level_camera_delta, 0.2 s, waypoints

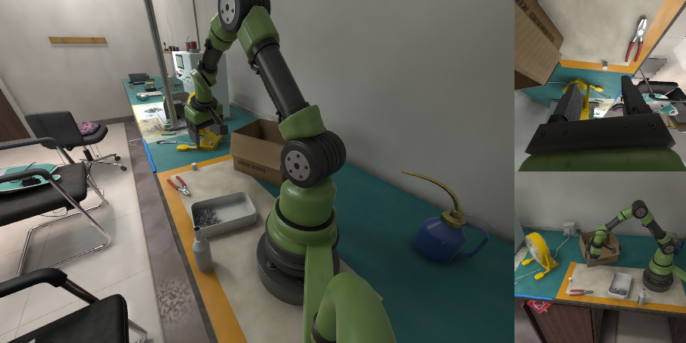R -162 234 591, -18 93 32, -68 12 -72, 63. Camera 428, 0 53 85, 100 0 0

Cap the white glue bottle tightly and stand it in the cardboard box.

R473512530519438473496
